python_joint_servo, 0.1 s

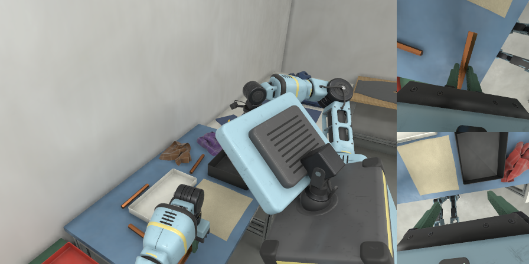R joints 16 130 36 110 132 -90 39, 407 -320 257, 0 0 -100, 0 -100 0, 110. L joints 126 30 -86 112 97 -95 -5, 440 92 77, -1 0 -100, -100 -3 1, 18. Torso joints 357. Base. Camera 150 559 821, 42 -76 -50, -88 -48 -1
right.servo_j([0.283, 2.273, 0.635, 1.928, 2.304, -1.576, 0.676])
right.gripper.move(0.110)
left.servo_j([2.192, 0.520, -1.495, 1.963, 1.693, -1.656, -0.092])
left.gripper.move(0.018)
torso.move(0.357)
base.move(0.000, 0.000, 0.000)

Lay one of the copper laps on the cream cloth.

left.servo_j([2.194, 0.520, -1.498, 1.933, 1.683, -1.657, -0.044])
left.gripper.move(0.012)
